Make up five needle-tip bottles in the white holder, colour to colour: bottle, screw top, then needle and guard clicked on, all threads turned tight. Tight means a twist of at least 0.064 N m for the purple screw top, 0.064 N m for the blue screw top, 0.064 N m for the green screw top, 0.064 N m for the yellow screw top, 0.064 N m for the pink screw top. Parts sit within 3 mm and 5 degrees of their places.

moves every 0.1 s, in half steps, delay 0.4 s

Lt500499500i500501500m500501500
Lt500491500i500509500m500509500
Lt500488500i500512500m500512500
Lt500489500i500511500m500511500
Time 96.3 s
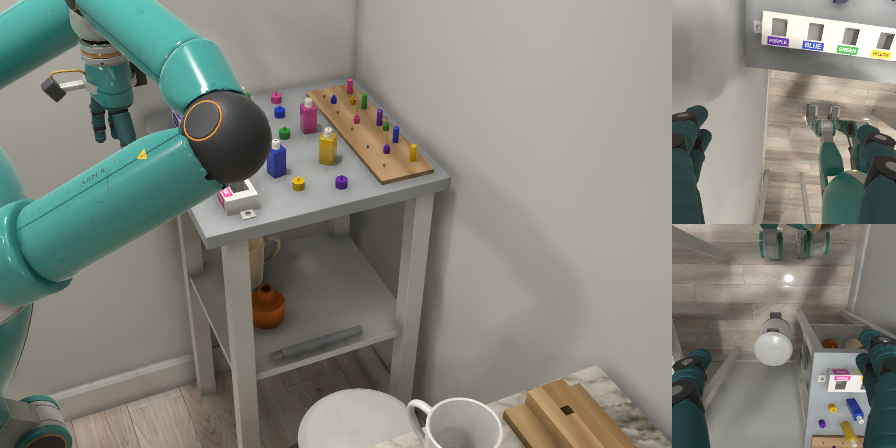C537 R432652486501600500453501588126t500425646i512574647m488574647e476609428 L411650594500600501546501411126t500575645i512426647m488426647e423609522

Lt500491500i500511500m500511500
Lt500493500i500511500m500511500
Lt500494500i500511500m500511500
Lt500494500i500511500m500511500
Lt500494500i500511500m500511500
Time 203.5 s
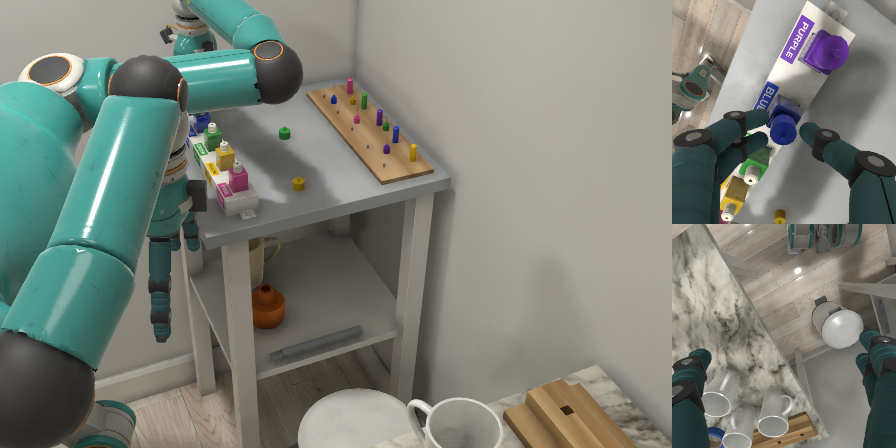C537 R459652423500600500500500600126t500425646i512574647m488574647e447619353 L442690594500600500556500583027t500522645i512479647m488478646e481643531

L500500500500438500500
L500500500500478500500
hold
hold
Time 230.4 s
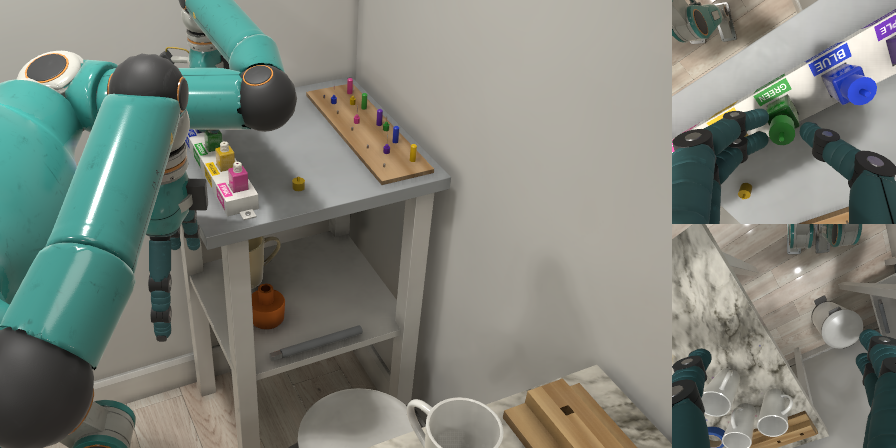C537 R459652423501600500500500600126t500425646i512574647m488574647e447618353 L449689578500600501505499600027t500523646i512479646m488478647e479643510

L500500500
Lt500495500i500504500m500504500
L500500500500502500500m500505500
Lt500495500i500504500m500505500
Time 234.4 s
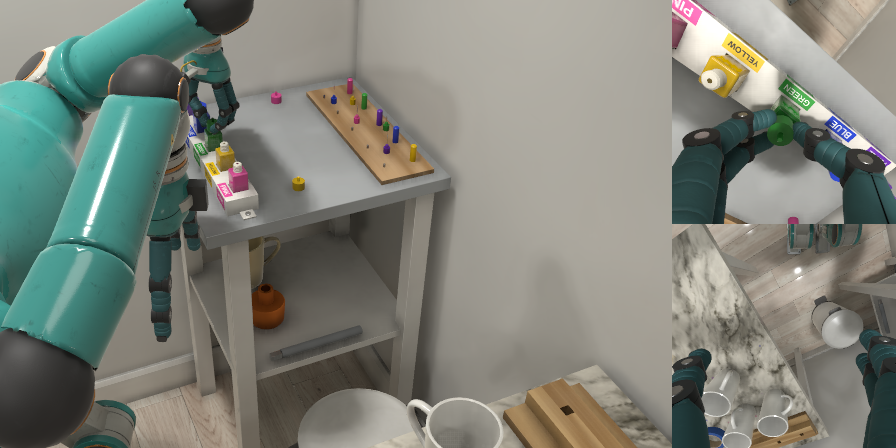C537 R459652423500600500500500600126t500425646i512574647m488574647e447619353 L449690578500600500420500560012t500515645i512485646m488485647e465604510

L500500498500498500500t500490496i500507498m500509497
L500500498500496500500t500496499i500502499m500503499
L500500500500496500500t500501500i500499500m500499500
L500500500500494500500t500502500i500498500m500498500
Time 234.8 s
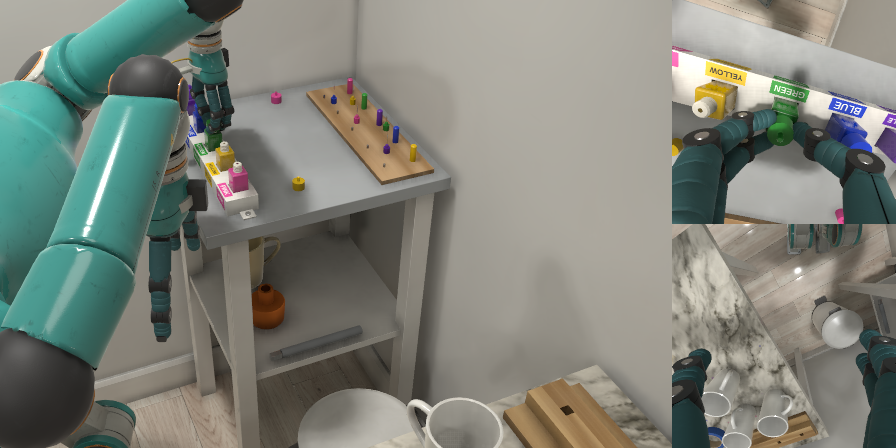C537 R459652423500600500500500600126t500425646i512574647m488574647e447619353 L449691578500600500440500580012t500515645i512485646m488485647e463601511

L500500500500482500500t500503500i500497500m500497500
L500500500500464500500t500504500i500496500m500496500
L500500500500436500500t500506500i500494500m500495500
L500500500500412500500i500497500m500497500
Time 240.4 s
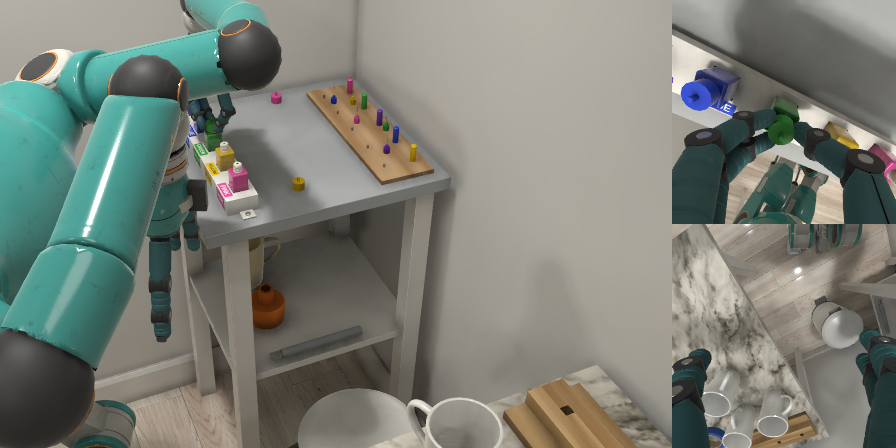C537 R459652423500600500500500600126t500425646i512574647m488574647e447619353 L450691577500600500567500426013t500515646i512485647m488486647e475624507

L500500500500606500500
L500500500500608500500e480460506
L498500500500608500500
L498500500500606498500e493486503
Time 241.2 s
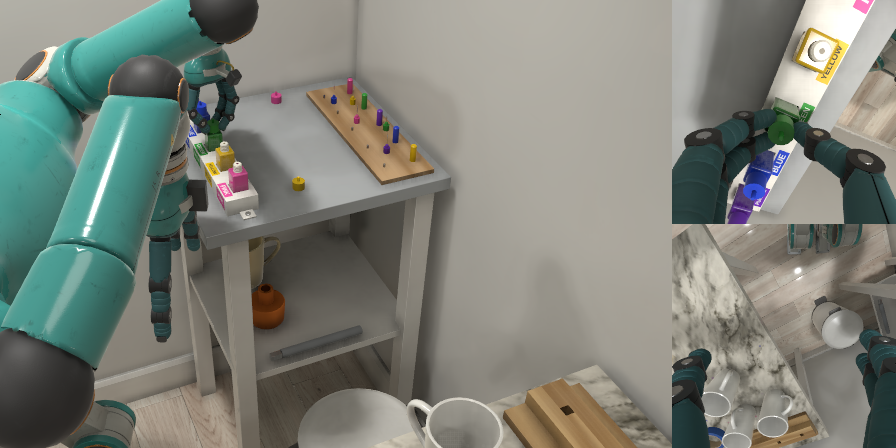C537 R459652423500600500500500600126t500425646i512574647m488574647e447619353 L449691577500600500422500438013t500515646i512485647m488486647e467608509

L500500500500550500500e504506499
L500500498500544500500e509516496
L500500498500526500500i500513495m500508497
hold
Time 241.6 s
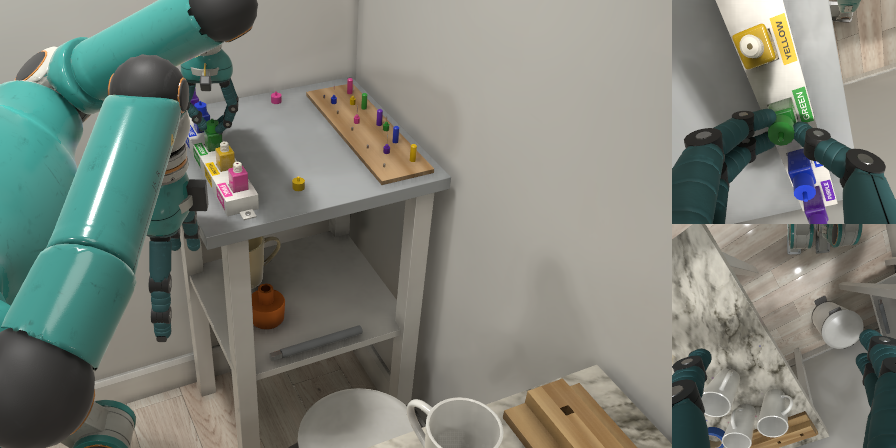C537 R459652423500600500500500600126t500425646i512574647m488574647e447619353 L449691577500600500400500500012t500515646i512485647m488486647e467607509

L500500498500502500500
hold
Lt500489496i500511496m500504499
Lt500496499i500504499m500501500
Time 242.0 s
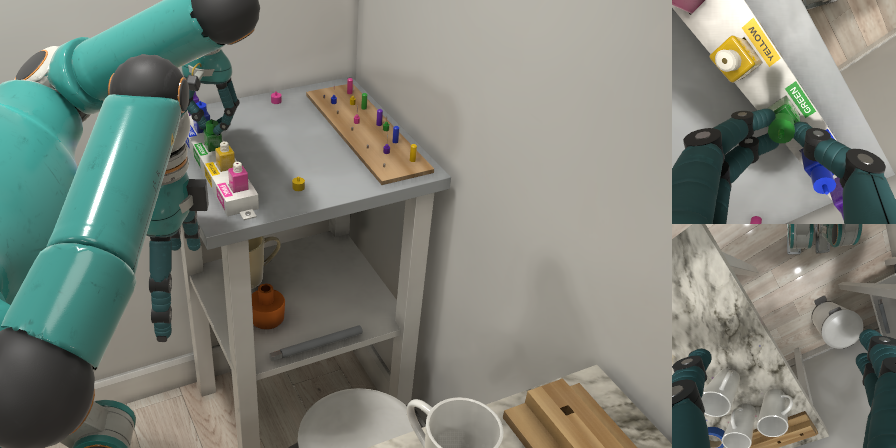C537 R460652423500600500500500600126t500425646i512574647m488574647e447619353 L449691577500600500403500525011t500515646i512484647m488489646e467608509

Lt500501500i500499500m500499500
Lt500502500i500498500m500498500
Lt500503500i500497500m500496500
Lt500504500i500496500m500495500
Lt500506499i500495499m500490500
Lt500504499i500497499m500490500
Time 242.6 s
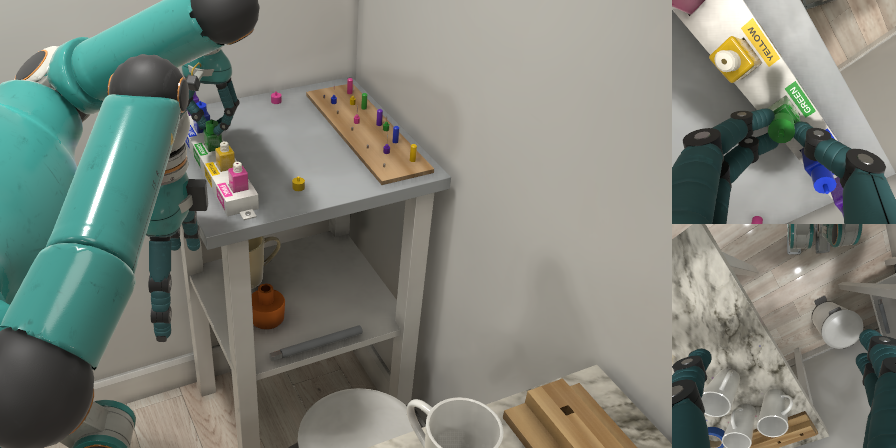C537 R459652423500600500500500600126t500425646i512574647m488574647e447619353 L449691577500600500403500526013t500516646i512483647m488489646e467608509

Lm500494501
hold
Lm500501500
Li500501500m500501500
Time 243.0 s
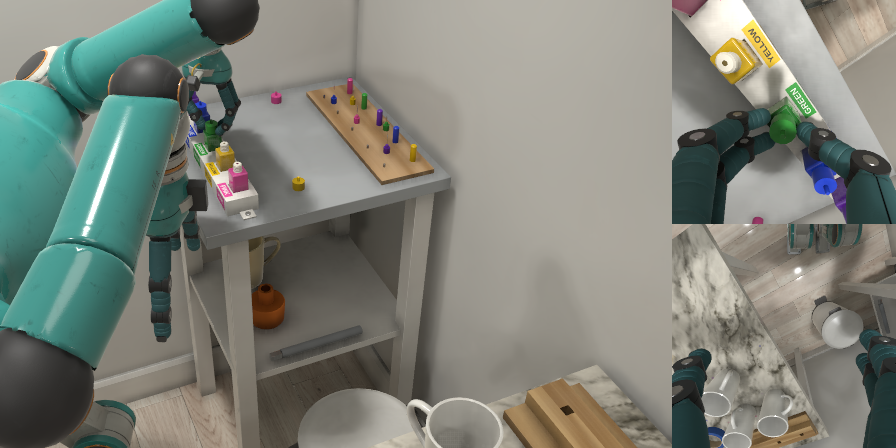C537 R459652423500600500500500600126t500425646i512574647m488574647e447619353 L449691577500600500403500526022t500521646i512479647m488484646e467608509

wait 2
L500498500
L500486500
L502474500500498500500
L514466493500486500500
L530468484500472500500
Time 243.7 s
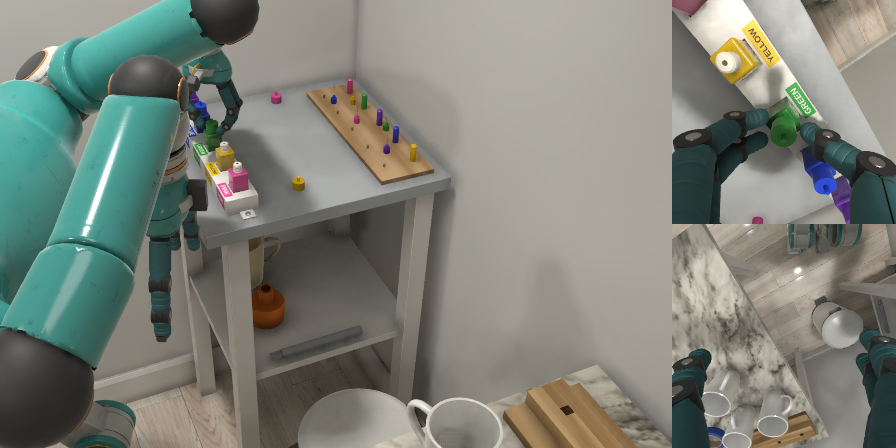C537 R459652423500600500500500600126t500425646i512574647m488574647e447619353 L449691577500600500403500526027t500523645i512479646m488478647e467608509

L554486471500460500500
L572508461498450500500
L582526457498446500500
L582536455500446500500
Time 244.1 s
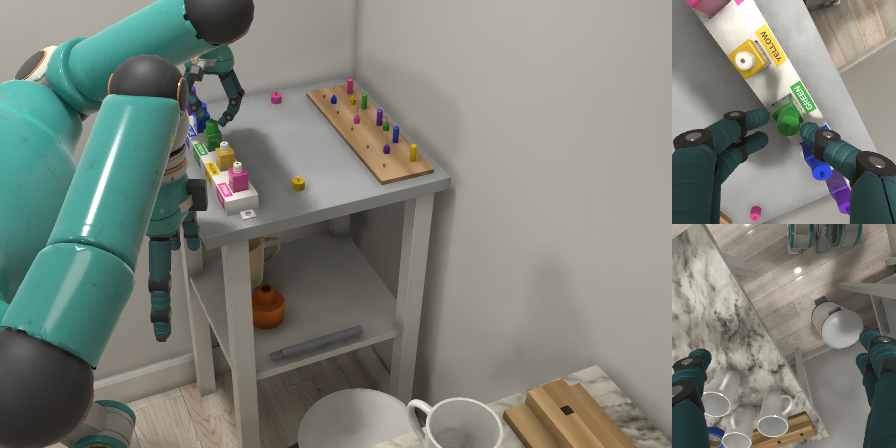C537 R459652423500600500500500600126t500425646i512574647m488574647e447619353 L451685576500600500402500518027t500523645i512479646m488478647e466607506

L582538455500446500500
L582538457500446498500
L577540460500446498500e498544473
L568538464498446500500
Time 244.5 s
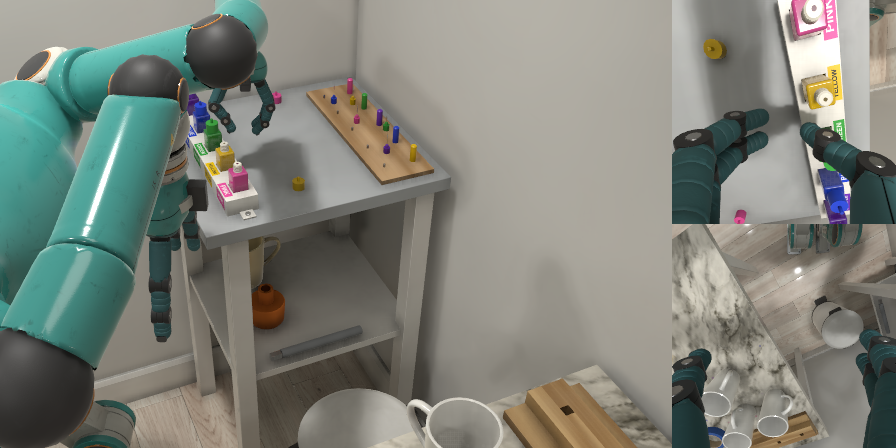C537 R459652423500600500500500600126t500425646i512574647m488574647e447619353 L467688568500600500402500481027t500523645i512479646m488478647e467617495

L547532476498454500500
L525524487500464498500
L509514496500480498500
hold
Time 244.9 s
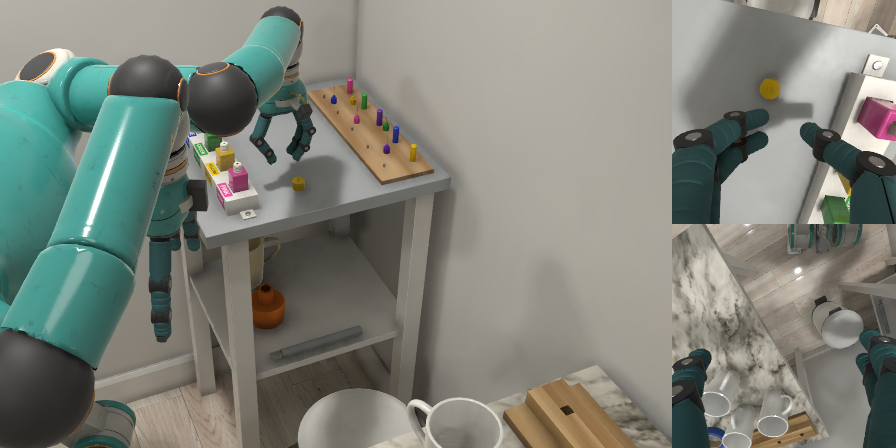C537 R459652423500600500500500600126t500425646i512574647m488574647e447619353 L484696558499600501417500444027t500523645i512479646m488478647e467630486

hold
L500500500
L500502500
L500508500
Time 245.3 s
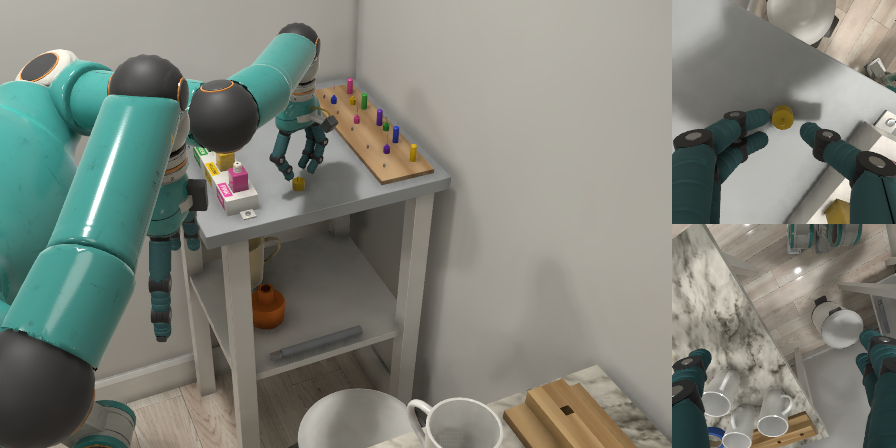C537 R459652423500600500500500600126t500425646i512574647m488574647e447619353 L490701556500600500431500427027t500523645i512479646m488478647e468635484

L498516500
L498524498
L500528498
L500522500
L500514502
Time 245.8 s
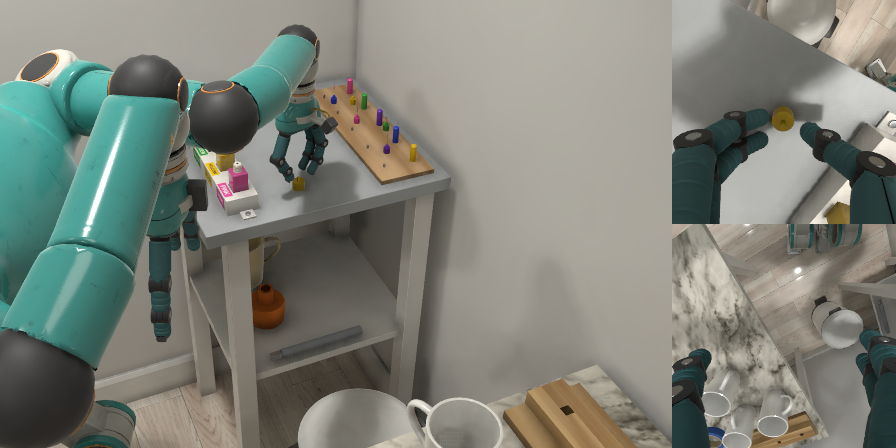C537 R459652423500600500500500600126t500425646i512574647m488574647e447619353 L490702556500600500431500427027t500523645i512479646m488478647e468636485

hold
L500502500
hold
hold
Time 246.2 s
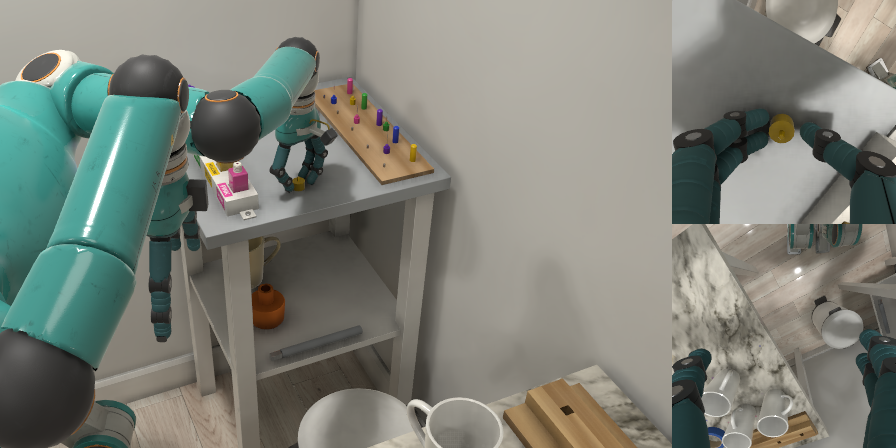C537 R459652423500600500500500600126t500425646i512574647m488574647e447619353 L490707556500600500431500427027t500523645i512479646m488478647e468639484

Lt500496500i500504500m500505500
L500500498
Li500505500m500505500
Lt500496500i500505500m500505500
Lt500496500i500505500m500505500
Lt500499500i500505500m500502500
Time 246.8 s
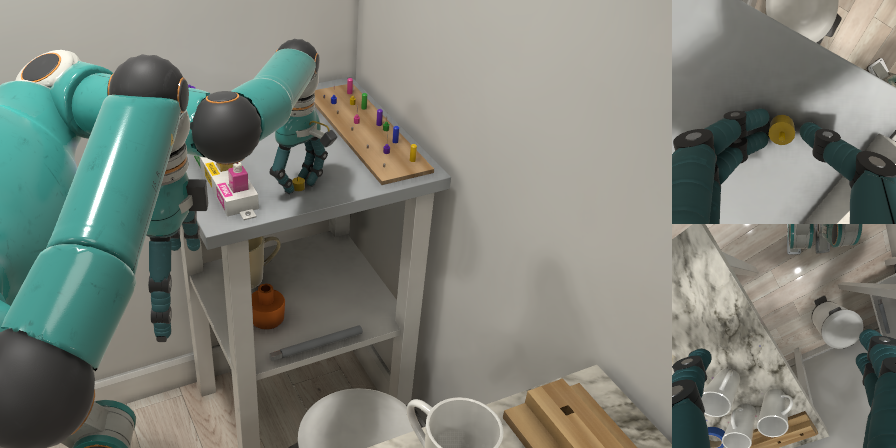C537 R459652423500600500500500600126t500425646i512574647m488574647e447619353 L489708556500600500431500427026t500522645i512479646m488479647e469640484

Lt500501500i500505500m500500499
Lt500497499i500501499m500503499
Lt500493498i500502499m500506498
Lt500492498
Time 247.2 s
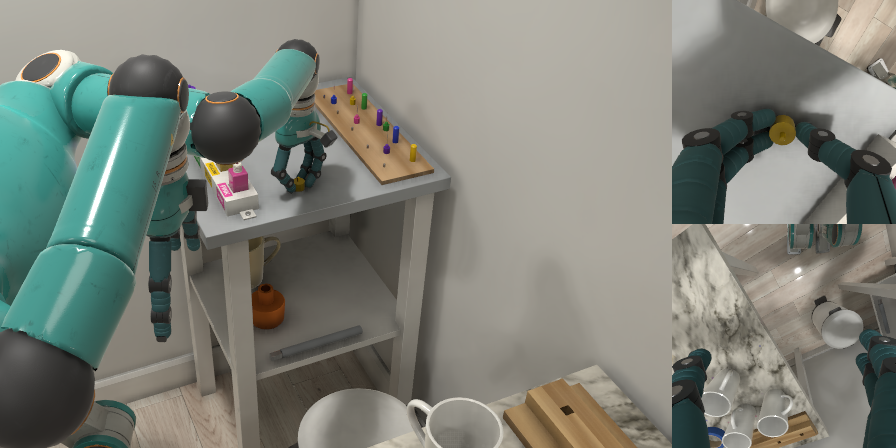C537 R459652423500600500500500600126t500425646i512574647m488574647e447619353 L490708555500600500431500427016t500518645i512485647m488484647e468640484

Lt500494498m500504499
Li500504498m500505498
hold
Lt500494498m500506498
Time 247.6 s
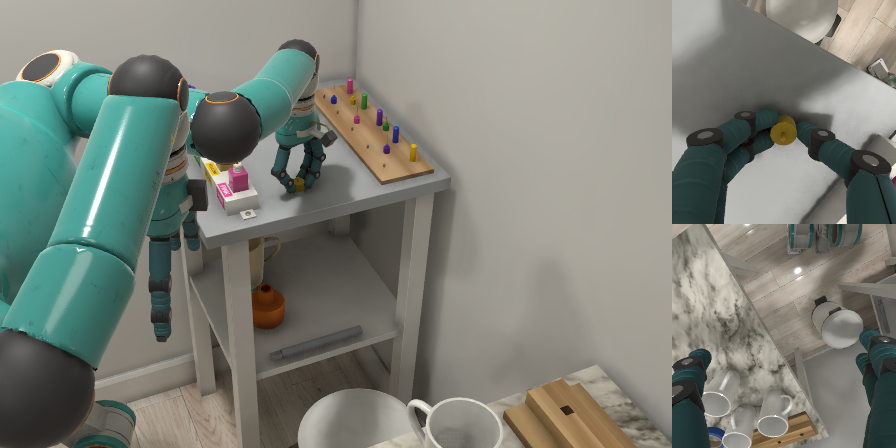C537 R459652423500600500500500600126t500425646i512574647m488574647e447619353 L490708555500600500431500427015t500518645i512486647m488485647e468640484

hold
Li500503499
hold
L500498500
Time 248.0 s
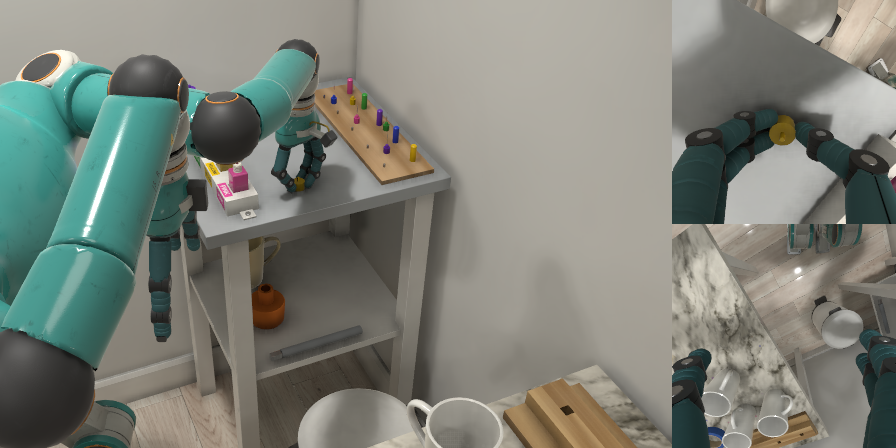C537 R459652423500600500500500600126t500425646i512574647m488574647e447619353 L490708555500600500431500427014t500517645i512487646m488485647e468640484

L500492500t500493498i500504499m500506498
L500480500
L489464502500494500500e495474497
L474448504500486500500t500493497e490462498
L455440506500476500500m500507498
L434446510500468500500
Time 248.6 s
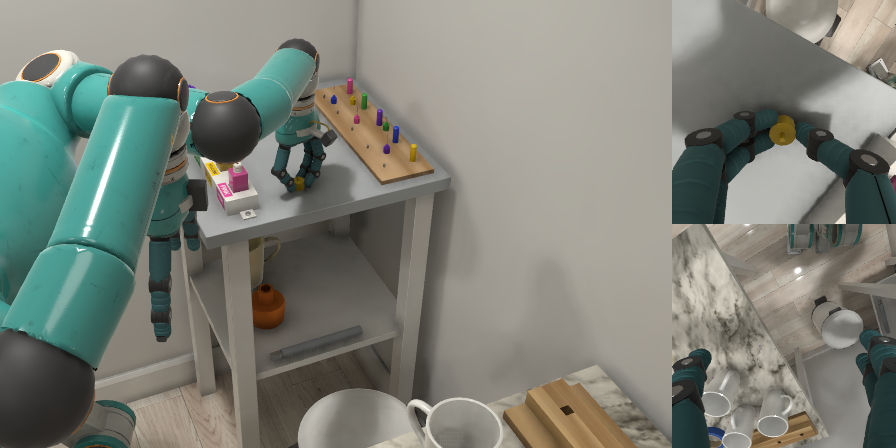C537 R459652423500600500500500600126t500425646i512574647m488574647e447619353 L490707555500600500431500427014t500517645i512487646m488485646e468639484

L421452513500464502500
L417458514500462502500t500493497i500505498
L419466512500462502500e494470507
L426472510500462500500m500508497e495472511
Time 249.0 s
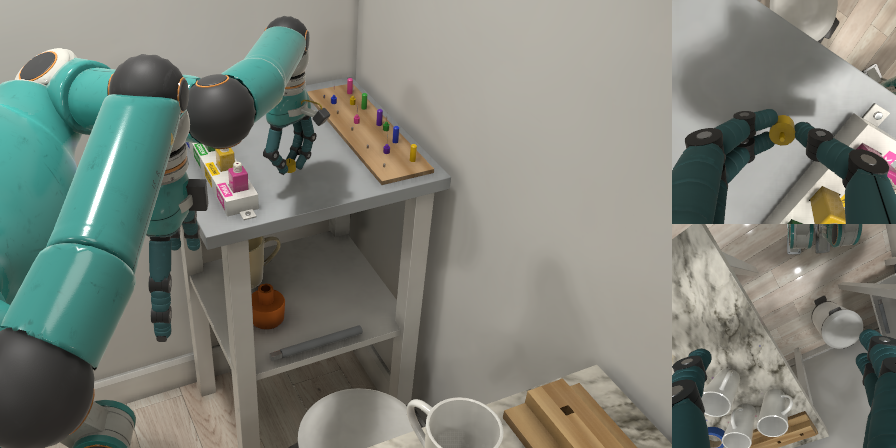C537 R459652423500600500500500600126t500425646i512574647m488574647e447619353 L484697556500600500439500421014t500517645i512486646m488485647e466632484

L442484509500466500500e502486511
L464498506500472502500e505498505
L481506504500482502500
L494504501500492502500
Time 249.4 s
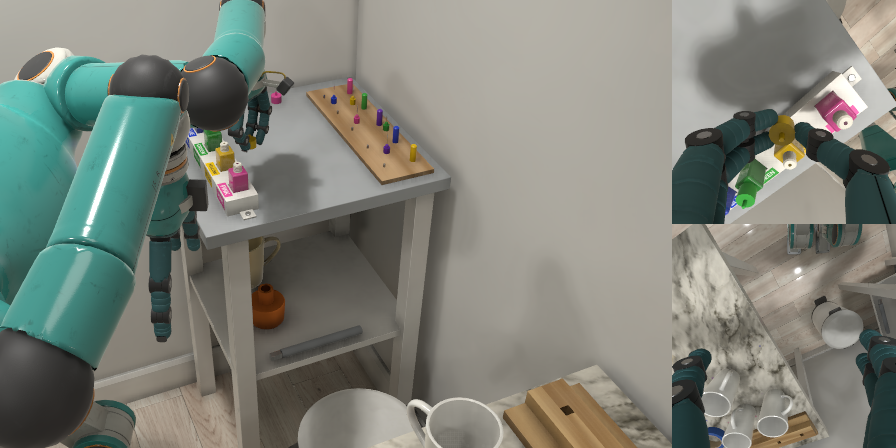C537 R459652423500600500500500600126t500425646i512574647m488574647e447619353 L466687559500600500464500407014t500517645i512487646m488485647e465626484

hold
hold
hold
L502502502
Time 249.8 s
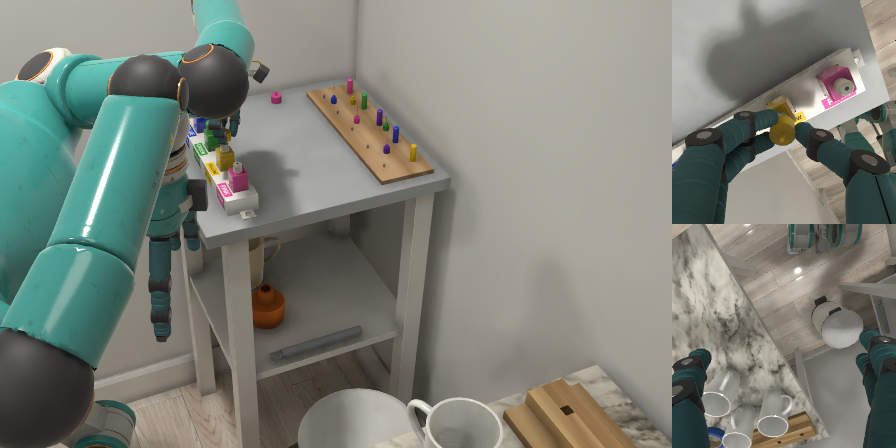C537 R459652423500600500500500600126t500425646i512574647m488574647e447619353 L457686560501600500485500401014t500517645i512487646m488485646e465624486

L501504504
L501506504
L500508500
L500508500
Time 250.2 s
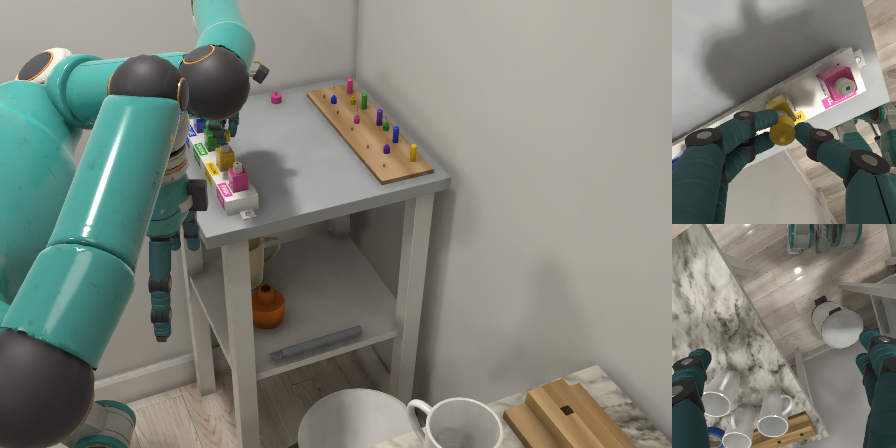C537 R459652423500600500500500600126t500425646i512574647m488574647e447619353 L457686560500600500486500401014t500517645i512487646m488485646e465624486

L500506500
L500506500
L500506500
L500506500
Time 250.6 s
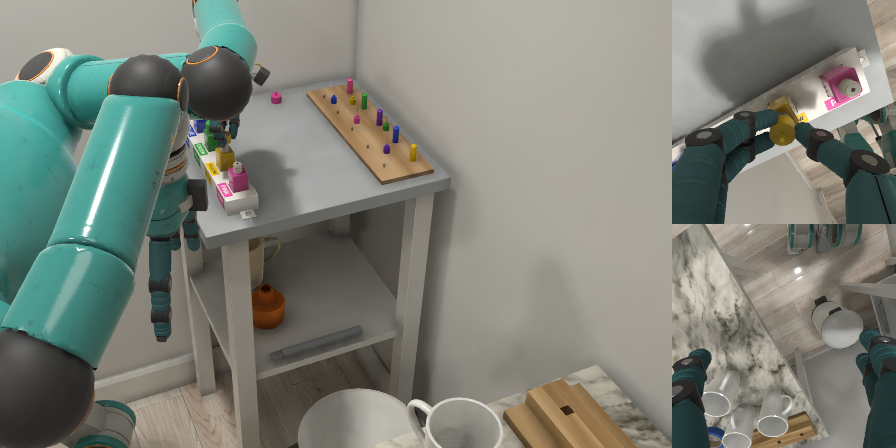C537 R459652423500600500500500600126t500425646i512574647m488574647e447619353 L457687561500600500486500401014t500517645i512487646m488485646e466625487

L500506500
L500506500
L500506500
L500504500
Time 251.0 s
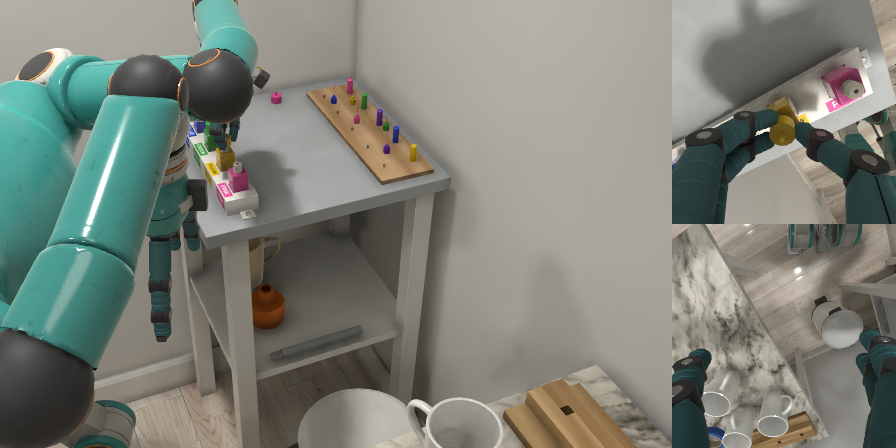C537 R459652423500600500500500600126t500425646i512574647m488574647e447619353 L457689561500600500486500401014t500517645i512487646m488485646e466626487

L500500500
hold
hold
hold
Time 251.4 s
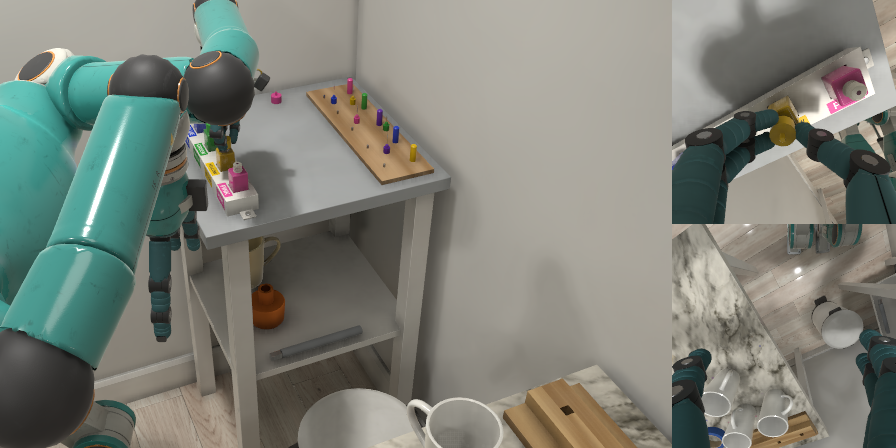C537 R459652423500600500500500600126t500425646i512574647m488574647e447619353 L457690561500600500486500401014t500517645i512487646m488486646e467627487

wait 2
L500500500500540500500
L500500500500582498500t500491497
L500502500500594498500
L498502500500596500500m500508497e489470504
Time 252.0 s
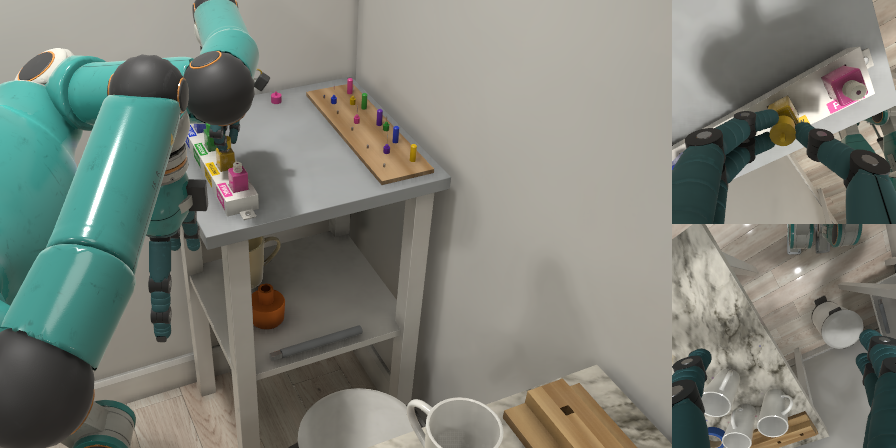C537 R459652423500600500500500600126t500425646i512574647m488574647e447619353 L457690561500600500486500401014t500517645i512487646m488486646e467627487

L498500500500596500500
L500500500500596500500
L500502500500596500500e488470508
L500502500500596500500
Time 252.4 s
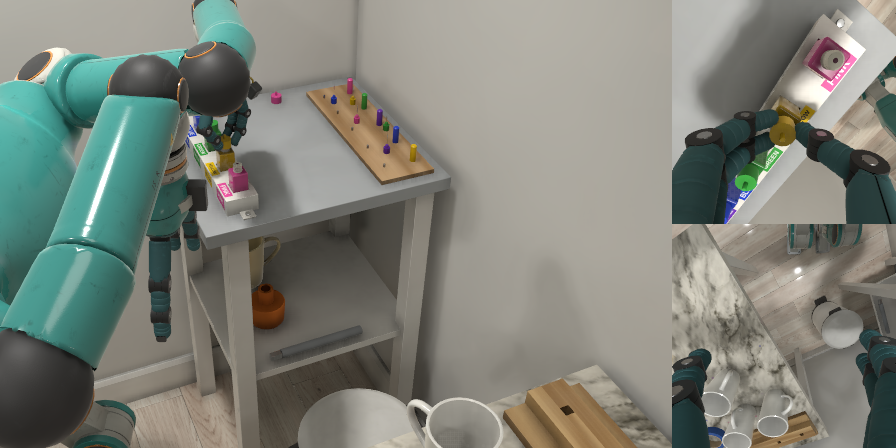C537 R459652423500600500500500600126t500425646i512574647m488574647e447619353 L457690561500600500434500425013t500517645i512487646m488486646e465623487

L500500500500596498500e496490501
L500500502500596498500
L500502502500596500500
L500502500500596500500
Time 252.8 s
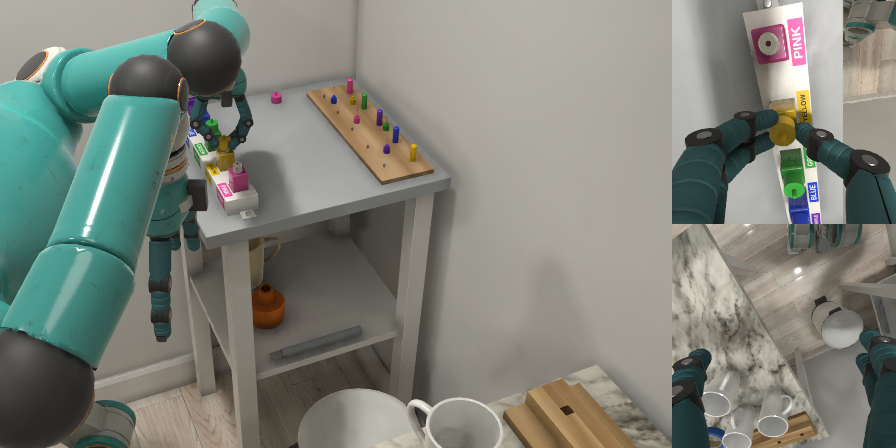C537 R459652423500600500500500600126t500425646i512574647m488574647e447619353 L457690561500600500401500488013t500517645i512487646m488486646e463616488

L502500500500596500500
L502500500500590500500
L500502500500556500500
L500502500
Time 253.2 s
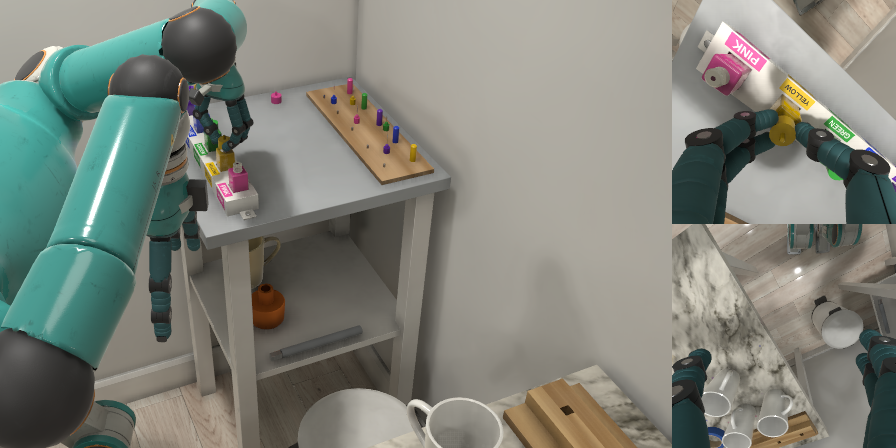C537 R459652423500600500500500600126t500425646i512574647m488574647e447619353 L456690561500600500418500558013t500517645i512487646m488486646e461613489

hold
L502500500500500500500
Lt500493498i500503499m500506498
Lt500498500i500501500m500502500
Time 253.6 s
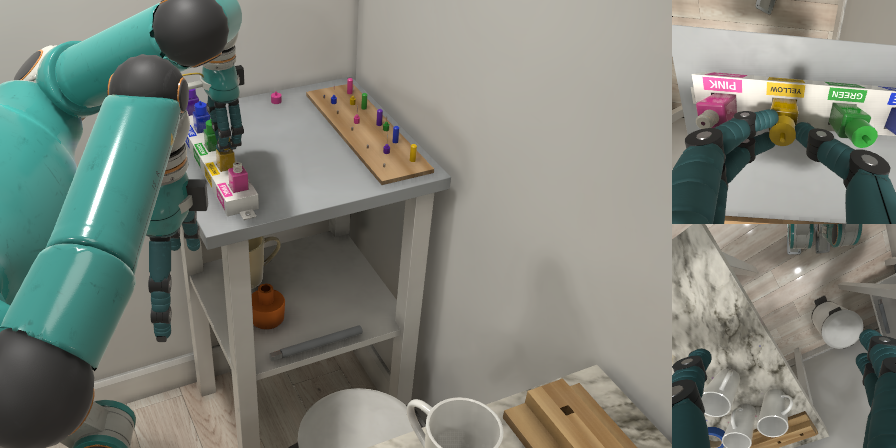C537 R459652423500600500500500600126t500425646i512574647m488574647e447619353 L456690561500600500458500591013t500517645i512487646m488486646e459607491

L500502500500498500500t500501500i500499500m500499500
L500502500500496500500t500502500i500498500m500498500
L500502500500492500500t500503500i500496500m500497500
L500500500500482500500t500503500i500496500m500496500
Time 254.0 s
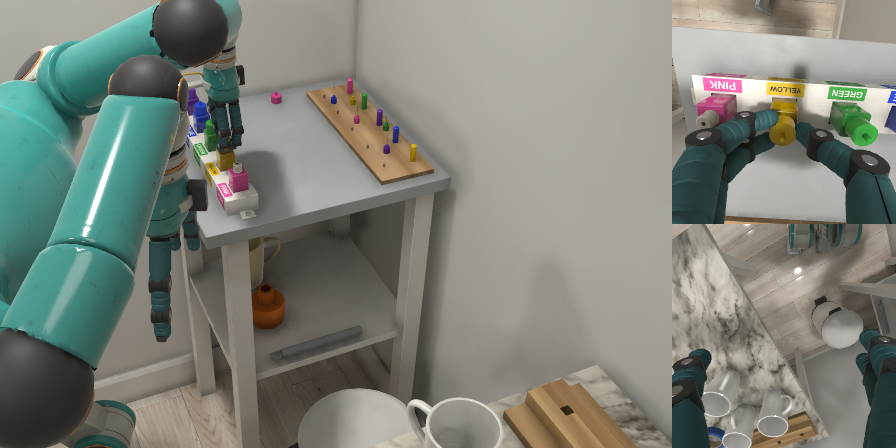C537 R459652423500600500500500600126t500425646i512574647m488574647e447619353 L457690561500600500458500591014t500517645i512487646m488486646e459607490

L500500500500466500500
L500500500500434500500t500500499
L498500500500406500500t500501500i500497500m500498500
L500500498500396500500i500497500m500498500
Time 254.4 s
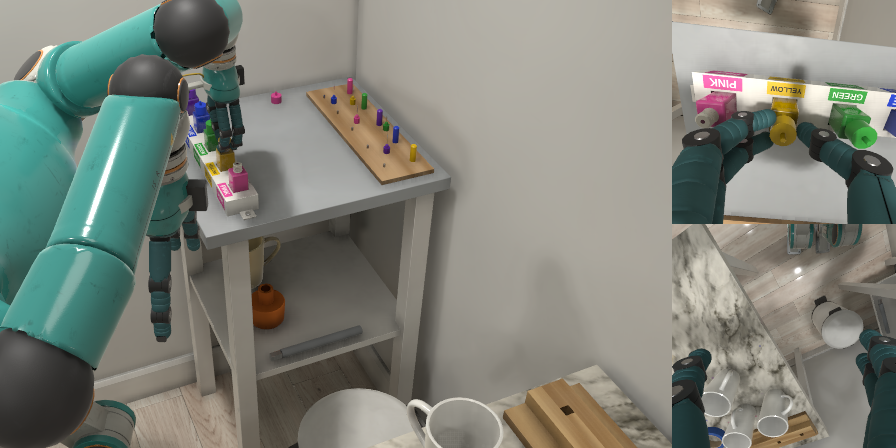C537 R459652423500600500500500600126t500425646i512574647m488574647e447619353 L457690561500600500453500588019t500520645i512484646m488483646e459608490

L500500498500394500500e512532492
L500500500500394500500i500498500
L500500500500394500500m500499500
L500500500500394502500e511528496
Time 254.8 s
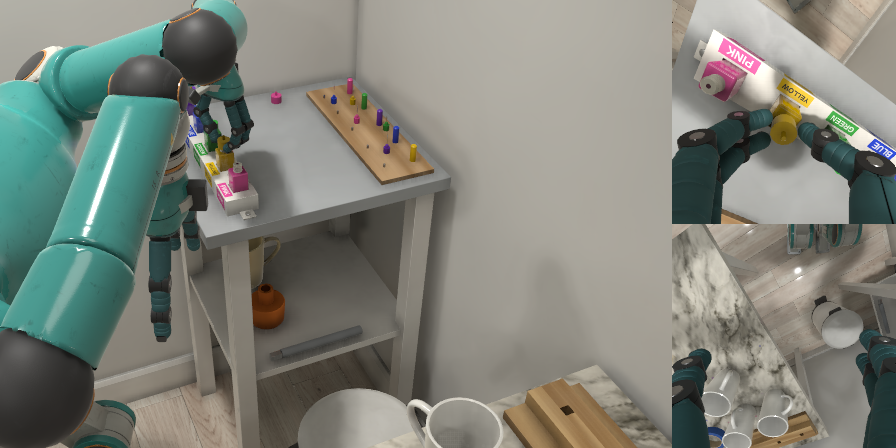C537 R459652423500600500500500600126t500425646i512574647m488574647e447619353 L456690561500600500414500551023t500521645i512481646m488480646e462613489

L500502500500392502500
L502502500500392500500
L502500500500394500500
L502500498500394500500e508526502
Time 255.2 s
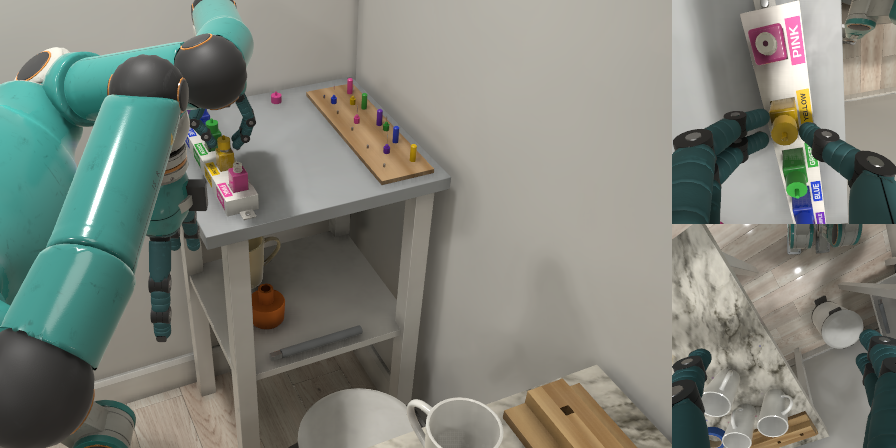C537 R459652423500600500500500600126t500425646i512574647m488574647e447619353 L457690561500600500404500473026t500522645i512479646m488479647e464621487

L502500500500394500500
L500500502500394500500
L500500500500392500500
L500500500500392500500e506520501
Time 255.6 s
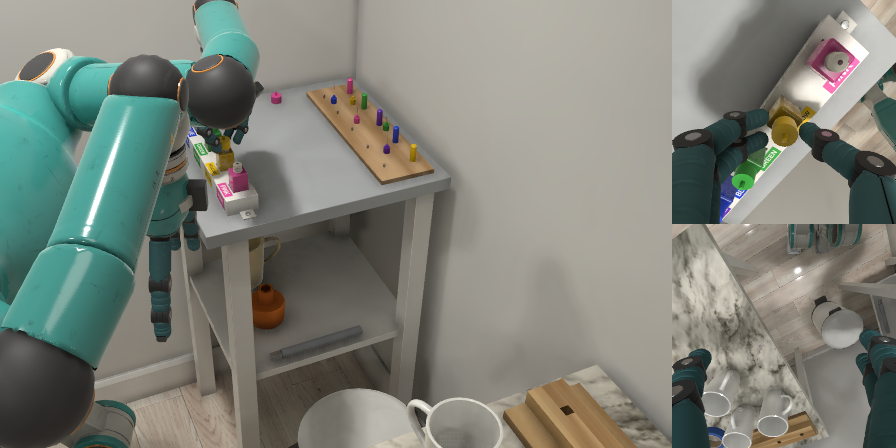C537 R459652423500600500500500600126t500425646i512574647m488574647e447619353 L457690561500600500454500411026t500522645i512479646m488479647e467628487

L500500502500394500500
L500500502500394500500
L502500502500394500500
L500500500500392500500
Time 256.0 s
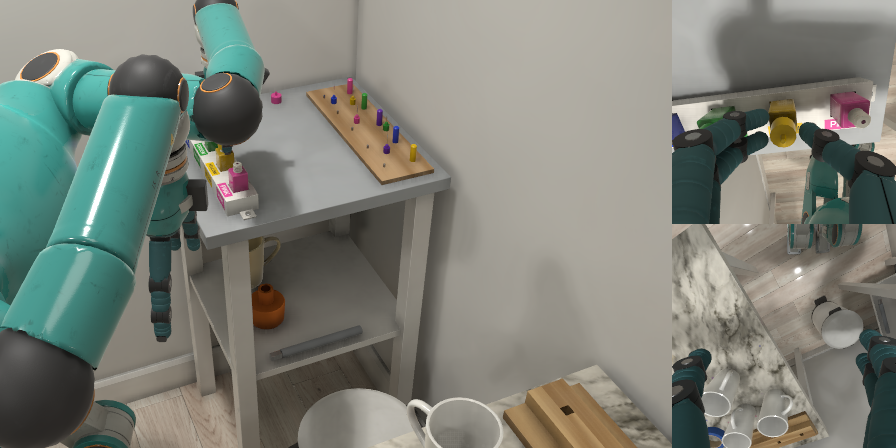C537 R459652423500600500500500600126t500425646i512574647m488574647e447619353 L457690561500600500533500406026t500522645i512479646m488479647e469634487

L500500500500392500500e505522505
L500500502500394500500
L500500502498394502500
L500500502498394500500e503504503
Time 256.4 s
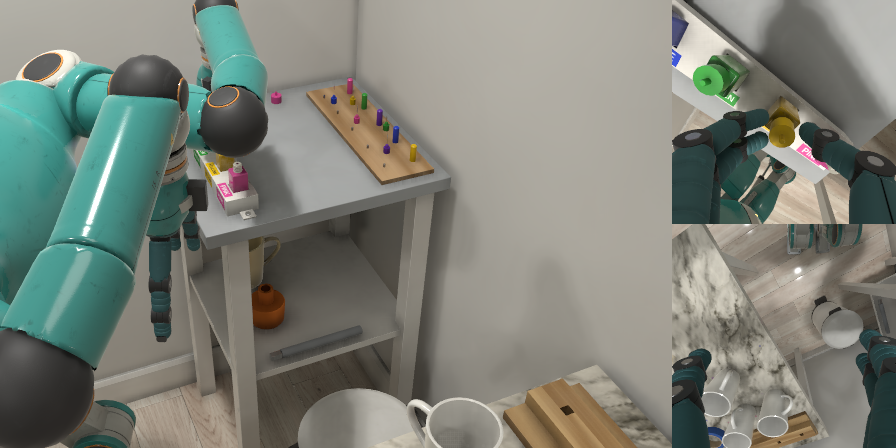C537 R459652423500600500500500600126t500425646i512574647m488574647e447619353 L457690561500600500591500459026t500522645i512479646m488479647e471640488

L498502500500394500500e497490495
L498500500500392500500
L498500500500392502500
L500500500500394502500e505522507
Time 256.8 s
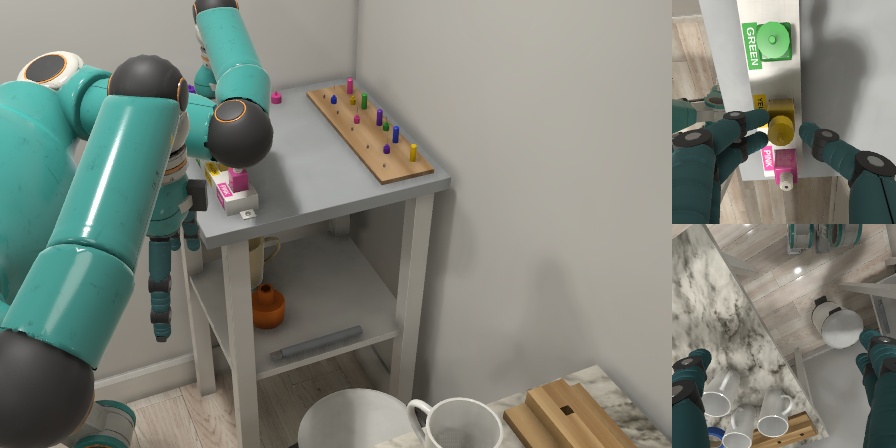C537 R459652423500600500500500600126t500425646i512574647m488574647e447619353 L457690561500600500592500538026t500522645i512479646m488479647e472645490

L500500500500402500500
L498500500500438500500
L500500500500478500500
hold
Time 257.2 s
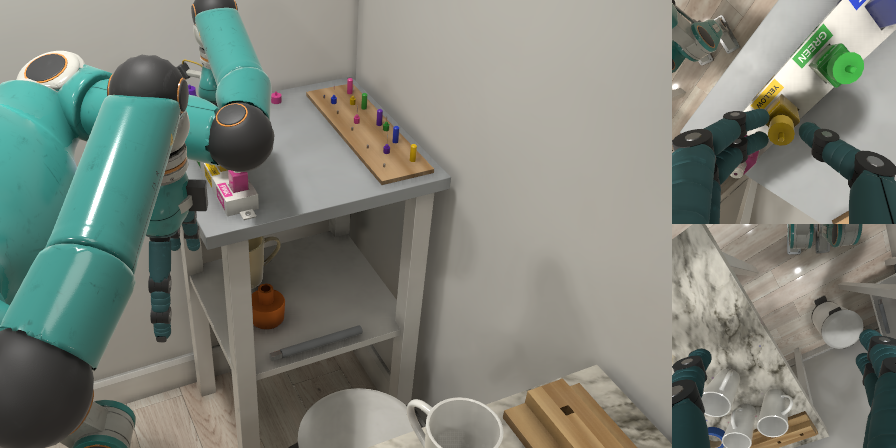C537 R459652423500600500500500600126t500425646i512574647m488574647e447619353 L457690561500600500535500594026t500522645i512479646m488479647e472647490

L500500500
Lt500496500i500503500m500504500
Li500504500m500505500
L500500500500502500500t500496500
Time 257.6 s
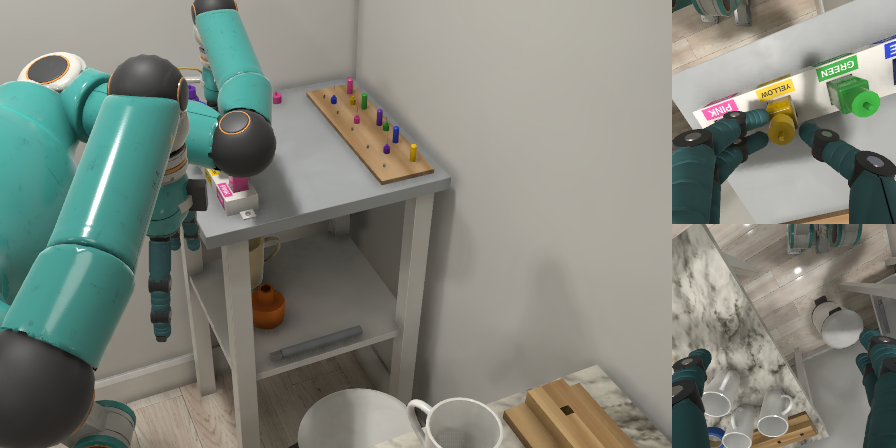C537 R459652423500600500500500600126t500425646i512574647m488574647e447619353 L457690561500600500498500600026t500522645i512479646m488479647e473650491

L500500500500504500500t500496500i500504500m500505500
L500500500500506500500t500496500i500504500m500505500
L500500500500514500500t500498500m500505500
L500500500500528500500t500498499i500501500m500502499
L500500500500560500500t500492497i500504498m500505498e497482497
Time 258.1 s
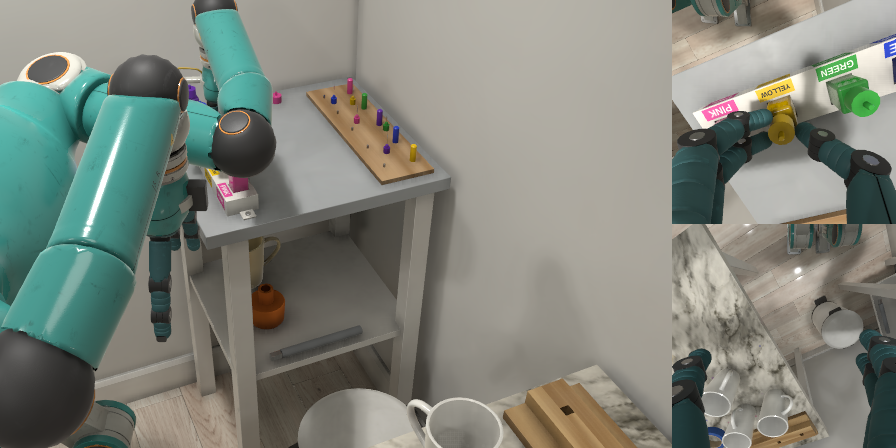C537 R459652423500600500500500600126t500425646i512574647m488574647e447619353 L457690561500600500499500600018t500518645i512482646m488483647e473649491

L502502500500592500500t500488495i500508497m500508496
L502502500500606500500t500490496i500506497m500506497e495476497
L500500500500608500500t500490496i500507498m500508497
L500500500500606500500t500489496i500508497m500509497e494472492
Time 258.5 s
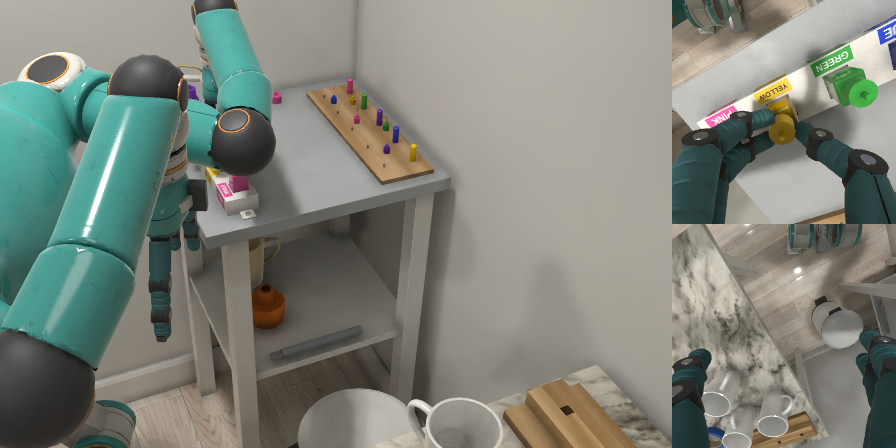C537 R459652423500600500500500600126t500425646i512574647m488574647e447619353 L457690561500600500517500598016t500517646i512484647m488485647e473649490

L500500500500606498500t500488495i500510497m500510497
L502500498500608498500t500487495
L502500498500608500500e493474496
L500500498500608500500
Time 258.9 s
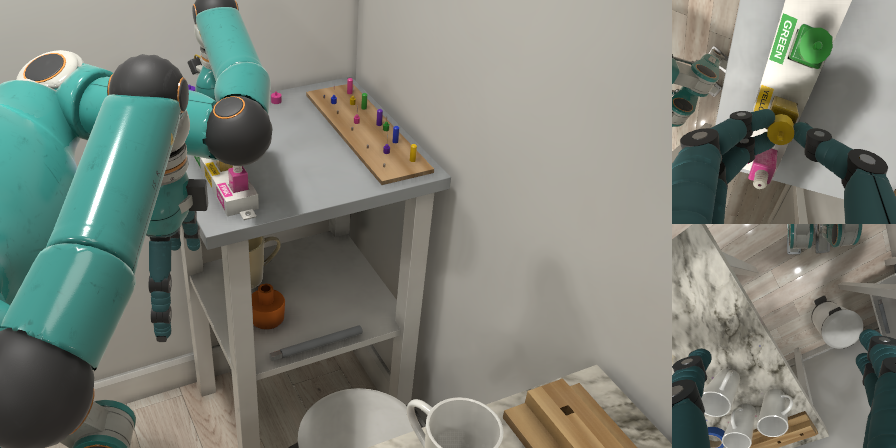C537 R459652423500600500500500600126t500425646i512574647m488574647e447619353 L457690561500600500582500557013t500515645i512484646m488485646e472644489

L500500500500608498500
L500500500500608498500e493474496
L500500500500608500500
L500502498500606500500e489468493
